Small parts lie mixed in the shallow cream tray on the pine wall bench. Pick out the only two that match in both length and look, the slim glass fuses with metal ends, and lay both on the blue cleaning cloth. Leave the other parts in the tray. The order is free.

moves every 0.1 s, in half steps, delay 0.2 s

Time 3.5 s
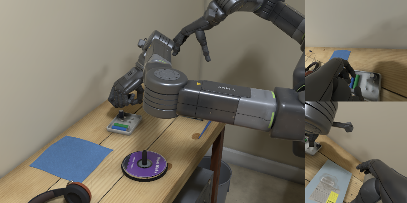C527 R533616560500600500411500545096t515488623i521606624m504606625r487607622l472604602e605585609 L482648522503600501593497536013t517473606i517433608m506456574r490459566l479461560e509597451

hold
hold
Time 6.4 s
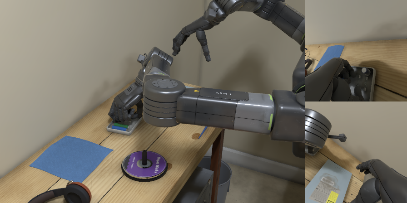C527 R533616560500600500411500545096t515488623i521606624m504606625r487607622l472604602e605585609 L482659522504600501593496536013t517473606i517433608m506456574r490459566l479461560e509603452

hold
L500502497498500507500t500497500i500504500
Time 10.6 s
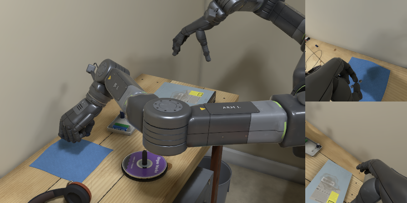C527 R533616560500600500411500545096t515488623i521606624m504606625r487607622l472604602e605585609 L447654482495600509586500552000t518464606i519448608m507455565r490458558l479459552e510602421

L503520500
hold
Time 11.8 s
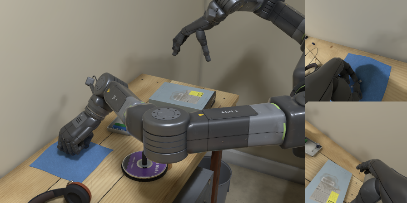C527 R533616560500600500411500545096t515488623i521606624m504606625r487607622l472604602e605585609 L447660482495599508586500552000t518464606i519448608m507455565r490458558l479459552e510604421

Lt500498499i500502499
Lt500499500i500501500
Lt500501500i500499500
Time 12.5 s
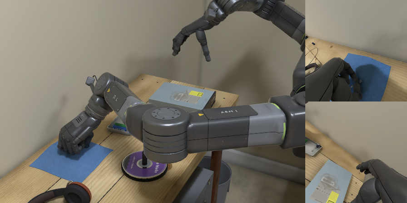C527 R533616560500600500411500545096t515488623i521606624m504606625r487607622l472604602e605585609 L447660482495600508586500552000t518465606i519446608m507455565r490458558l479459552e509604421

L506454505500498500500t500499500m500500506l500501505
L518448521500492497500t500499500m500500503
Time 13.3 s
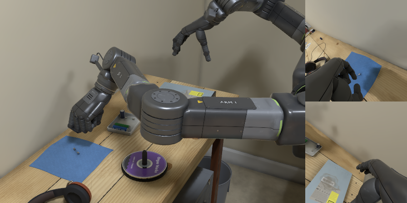C527 R533616560500600500411500545096t515488623i521606624m504606625r487607622l472604602e605585609 L459648495499599510575494565004t518467606i518440608m507456572r490459564l478461559e508599435

L571498584503472488500r500501501e511474589
L568498579505472489500m499500501e515464588
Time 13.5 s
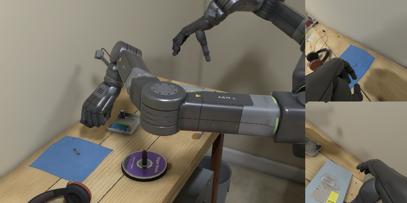C527 R533616560500600500411500545096t515488623i521606624m504606625r487607622l472604602e605585609 L465648504503599512568490572004t518467606i518440608m507456573r490459565l478461559e508597444

L562498571503474490500e522458581
L551498559503478490500e522468571
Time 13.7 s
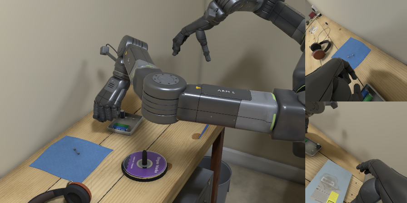C527 R533616560500600500411500545096t515488623i521606624m504606625r487607622l472604602e604585609 L473648512506599513560486579004t518467606i518440608m507456573r490460565l478461560e510594453

L543502548502484493500e519488556
L529510533502490496500
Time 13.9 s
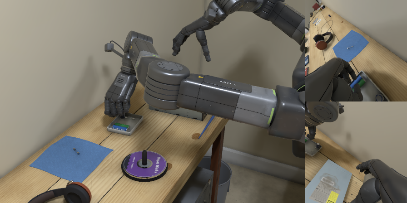C527 R533616560500600500411500545096t515488623i521606624m504606625r487607622l472604602e605585609 L479648520507599515552484584004t518467606i518440608m506456574r490460566l478461560e512590460

L519516519
L509514506
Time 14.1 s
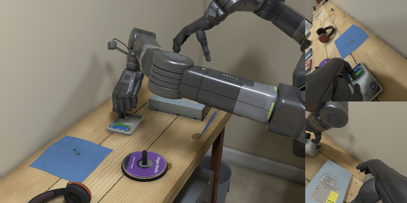C527 R533616560500600500411500545096t515488623i521606624m504606625r487607622l472604602e605585609 L483648525508598516548482586004t518467606i518440608m506456574r490460566l478461560e513590464

hold
hold
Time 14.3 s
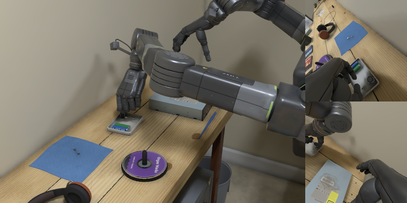C527 R533616560500600500411500545096t515488623i521606624m504606625r487607622l472604602e605585609 L484650526509598516547482587004t518467606i518440608m506456574r490460566l478461560e513591465

hold
hold
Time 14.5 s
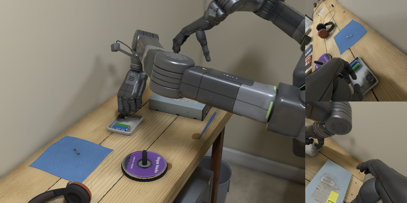C527 R533616560500600500411500545096t515488623i521606624m504606625r487607622l472604602e605585609 L484651526509598516547482586004t518467606i518440608m506456574r490460566l478461560e513591465

hold
L499498496
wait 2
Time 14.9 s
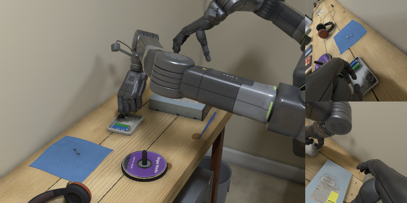C527 R533616560500600500411500545096t515488623i521606624m504606625r487607622l472604602e605585609 L484651526509598516547482586004t518467606i518440608m506456574r490460566l478461560e513591465

hold
L502500499
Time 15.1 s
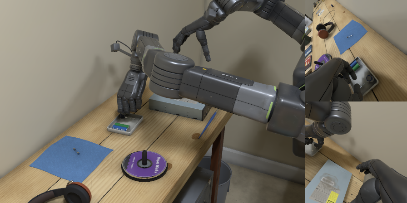C527 R533616560500600500411500545096t515488623i521606624m504606625r487607622l472604602e605585609 L484651526509598516547482586004t518467606i518440608m506456574r490460566l478461560e513591465

L502502499
L501506502
L502508503
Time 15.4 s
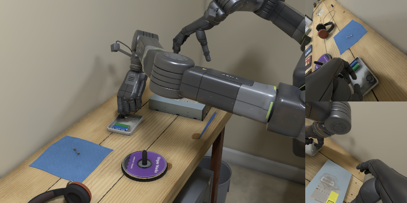C527 R533616560500600500411500545096t515488623i521606624m504606625r487607622l472604602e605585609 L484651526509598516547482586004t518467606i518440608m506456574r490460566l478461560e513592465

L502510503502500499500
L501508502
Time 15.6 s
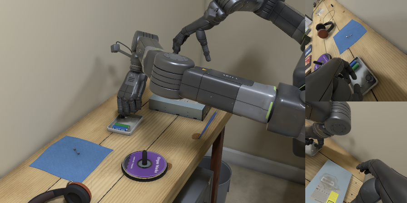C527 R533616560500600500411500545096t515488623i521606624m504606625r487607622l472604602e605585609 L484652527509598516547482586004t518467606i518440608m506456574r490460566l478461560e513592466

L500508503
L501508502
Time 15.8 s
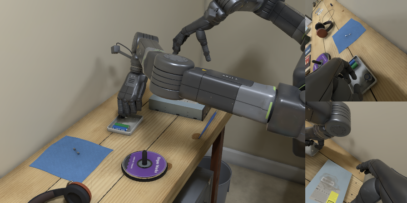C527 R533616560500600500411500545096t515488623i521606624m504606625r487607622l472604602e605585609 L484653527510598517547481586004t518467606i518440608m506456574r490460566l478461560e513593466

L501510502
L500510500
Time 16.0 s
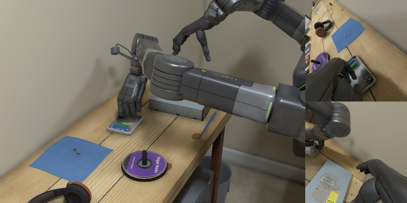C527 R533616560500600500411500545096t515488623i521606624m504606625r487607622l472604602e605585609 L484654528510598517547481586004t518467606i518440608m506456574r490460566l478461560e514594466

L502510499
L502508499
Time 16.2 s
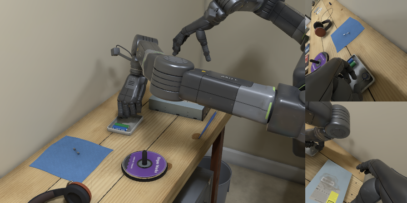C527 R533616560500600500411500545096t515488623i521606624m504606625r487607622l472604602e605585609 L484656528509598517547481586004t518467606i518440608m506456574r490460566l478461560e514594467

L502508499
L502510499
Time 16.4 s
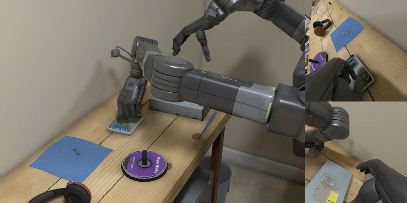C527 R533616560500600500411500545096t515488623i521606624m504606625r487607622l472604602e605585609 L484657528509598517547481586004t518467606i518440608m506456574r490460566l478461560e514595467

L502510499
L502510499
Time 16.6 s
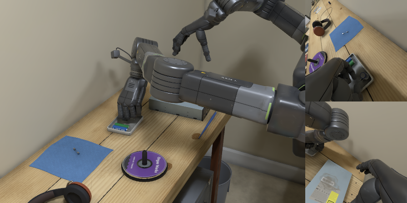C527 R533616560500600500411500545096t515488623i521606624m504606625r487607622l472604602e605585609 L484658528509598517547481586004t518467606i518440608m506456574r490460566l478461560e514596467

L500508497
L501504494
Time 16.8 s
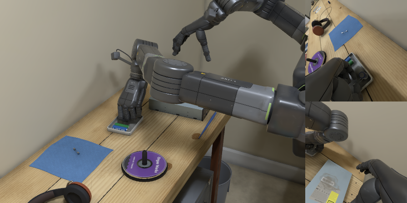C527 R533616560500600500411500545096t515488623i521606624m504606625r487607622l472604602e605585609 L484659528509598517547481586004t518466606i518440608m506456574r490460566l478461560e513596467

L498502491
L497502490498500501500
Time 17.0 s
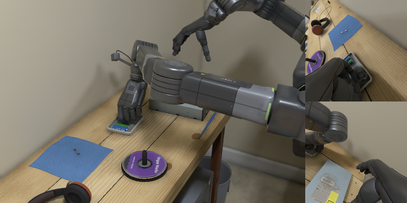C527 R533616560500600500411500545096t515488623i521606624m504606625r487607622l472604602e605585609 L484660528509598517547481586004t518466606i518440608m506456574r490460566l478461560e513597467

L497500490497500502500t500500501
L498500491
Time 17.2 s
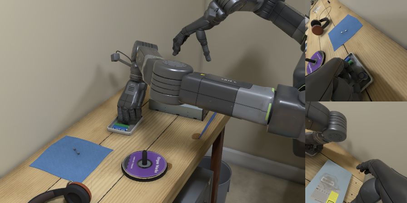C527 R533616560500600500411500545096t515488623i521606624m504606625r487607622l472604602e605585609 L484660527509598517547481586003t518466606i518440607m506456574r490460566l478461560e513597466

hold
Li500498501
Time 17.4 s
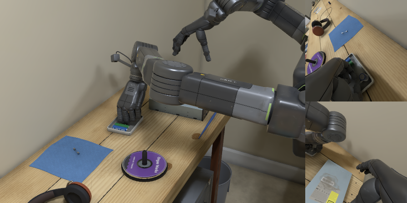C527 R533616560500600500411500545096t515488623i521606624m504606625r487607622l472604602e605585609 L483660526508598515547482587003t518466607i518441607m506456574r490460566l478461560e513597466

hold
Li499498501
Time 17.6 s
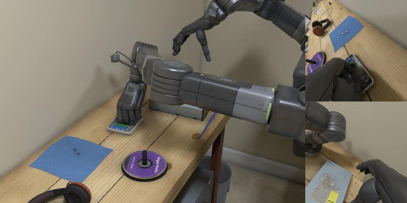C527 R533616560500600500411500545096t515488623i521606624m504606625r487607622l472604602e605585609 L483660526508598515547483587003t518466607i518440607m506456574r490460566l478461560e513597466

Lt500498499i500501501
L499500498497500502500t500495500i500504501
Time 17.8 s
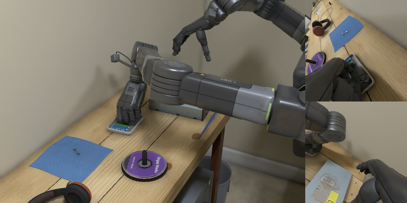C527 R533616560500600500411500545096t515488623i521606624m504606625r487607622l472604602e605585609 L483660526508598515547483587003t518466607i518440607m506456574r490460566l478461560e513597466

L499500496492500503500
L500500497489500505500t500497500i500505500
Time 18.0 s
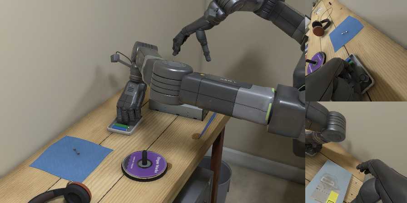C527 R533616560500600500411500545096t515488623i521606624m504606625r487607622l472604602e605585609 L483660526508599514547484587001t518465606i519442608m506456574r490460566l478461560e513597466

L500502497489500505500t500498500i501505500
Li501505500
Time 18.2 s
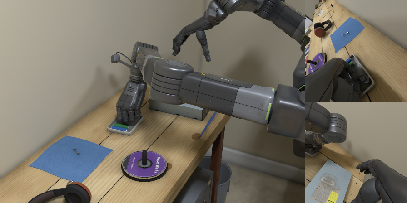C527 R533616560500600500411500545096t515488623i521606624m504606625r487607622l472604602e605585609 L483660525506599511547488587000t518462607i519444608m506456574r490460566l478461560e514597468

Lt500501499i500501499
Lt500498497i500502497m500500497r500499498l501500498
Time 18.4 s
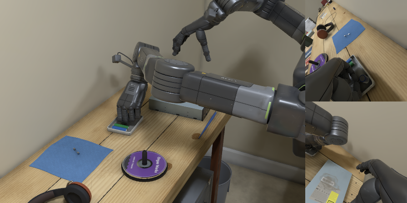C527 R533616560500600500411500545096t515488623i521606624m504606625r487607622l472604602e605585609 L483660525505600508547491588000t518462607i519446608m506456574r490460566l478461560e514597469

Lr500500497
Lt501496498i501504499m500500497l501500497
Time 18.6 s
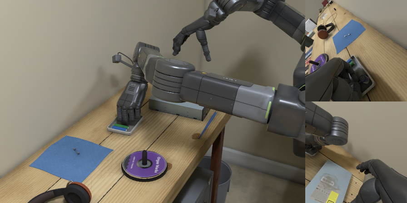C527 R533616560500600500411500545096t515488623i521606624m504606625r487607622l472604602e605585609 L483660525505600508547491588000t517463606i519446607m506456573r490460565l478461559e514597469

Lm500500497r500500497
Lm500500497r500500497l500500498
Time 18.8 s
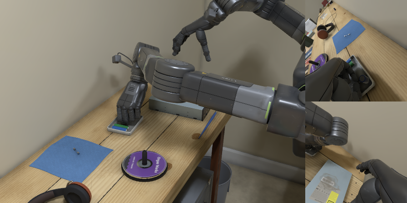C527 R533616560500600500411500545096t515488623i521606624m504606625r487607622l472604602e605585609 L483660525505600508547491588000t518463606i519446607m506456571r491460563l479461557e514597469

Lm500500497l500500498
Lm500500497r500500497l500500498
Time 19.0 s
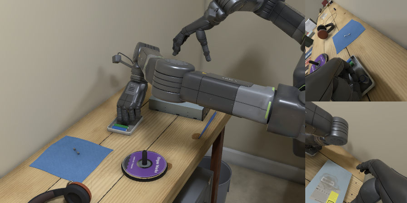C527 R534616560500600500411500545096t515488623i521606624m504606625r487607622l472604602e605585609 L483660525505600508547491588000t518463606i520446608m506456569r491460561l479461556e514597469

L502496499
L502486499m500500497r499499498l500499498
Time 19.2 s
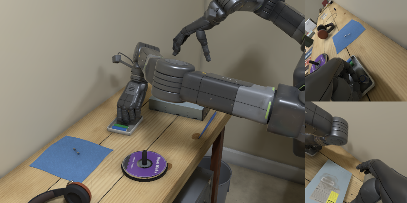C527 R533616560500600500411500545096t515488623i521606624m504606625r487607622l472604602e605585609 L483660525505600508547491588000t518463606i520447608m506456567r491460560l479461554e514597469

L500472497
L500458497e503472498
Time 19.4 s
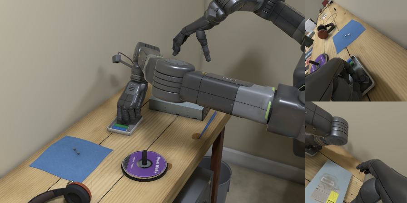C527 R533616560500600500411500545096t515488623i521606624m504606625r487607622l472604602e605585609 L483660525505600508547491588000t518462606i520447608m506456566r490460559l479460554e514597469

L496450488501502502500r500498499l500499499
L489448471500508503500
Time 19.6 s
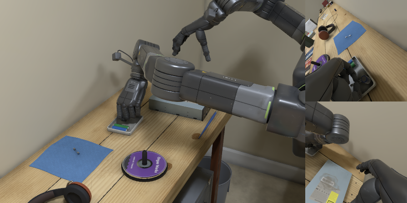C527 R533616560500600500411500545096t515488623i521606624m504606625r487607622l472604602e605585609 L483656525505600508547491588000t518462606i520447608m506456565r490459558l478460553e514594469

L478458449500514503500e488464447
L465476429501520504500e486460426
